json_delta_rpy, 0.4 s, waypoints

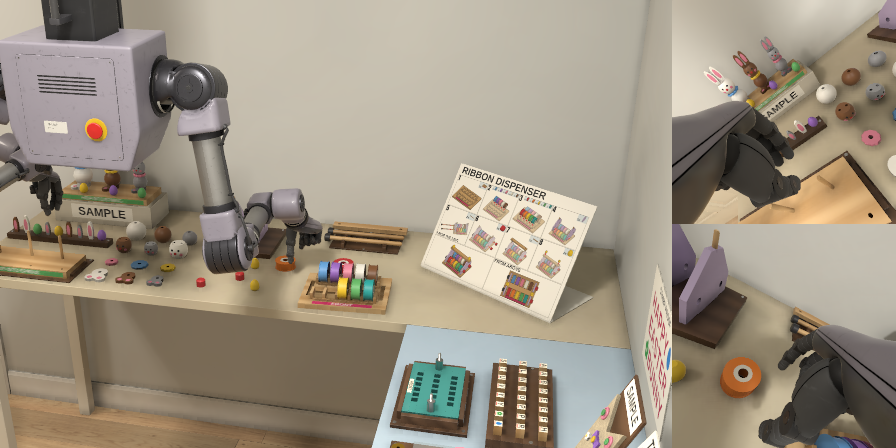R 409 -328 866, 7 10 -99, 97 -22 5, 42, tips 15 7 124, 24 85 126, 5 43 74, -11 40 66, -27 38 59. L 312 323 975, 0 0 -100, -100 0 0, 20, tips 15 -30 125, 22 -65 126, 5 -64 125, -11 -40 67, -27 -37 59. Base. Camera -1583 -865 1849, 90 19 -40, 21 -98 0

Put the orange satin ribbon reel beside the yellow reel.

{"right": {"position": {"x": 29.9, "y": 31.9, "z": -17.2}, "rotation": {"roll": 14.2, "pitch": 0.4, "yaw": -0.8}, "thumb": {"thumb_x": -0.1, "thumb_y": -0.4, "thumb_z": 0.0}, "index": {"index_x": 0.1, "index_y": -0.1, "index_z": 0.0}, "middle": {"middle_x": 0.0, "middle_y": 0.0, "middle_z": 0.1}, "ring": {"ring_x": -0.2, "ring_y": 0.2, "ring_z": -0.3}, "little": {"little_x": -0.1, "little_y": 0.3, "little_z": -0.3}}, "left": {"position": {"x": 0.1, "y": -0.1, "z": 0.0}, "rotation": {"roll": -0.1, "pitch": 0.0, "yaw": 0.0}, "thumb": {"thumb_x": 0.1, "thumb_y": 0.1, "thumb_z": 0.0}, "index": {"index_x": 0.0, "index_y": 0.5, "index_z": 0.2}, "middle": {"middle_x": 0.0, "middle_y": 0.5, "middle_z": 0.2}, "ring": {"ring_x": 0.0, "ring_y": -0.7, "ring_z": -0.5}, "little": {"little_x": 0.3, "little_y": -0.1, "little_z": -0.1}}, "base": {"forward": 0.0, "left": -0.1, "turn_left": 0.0}}
